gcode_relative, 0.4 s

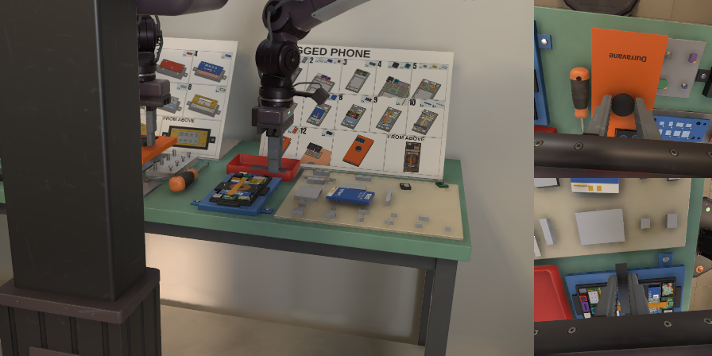R 423 -117 921, -1 0 -100, -100 1 1, 13. L 412 158 952, 0 0 -100, 0 100 0, 28. Base. Camera -723 -377 1283, 92 22 -31, 24 -97 2

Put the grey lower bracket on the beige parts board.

T1 G91 G1 X71.3 Y-54.5 Z-2.8 A0.0 B0.0 C0.0 S0.0
T2 G91 G1 X0.0 Y0.0 Z0.0 A0.0 B0.0 C0.0 S0.1
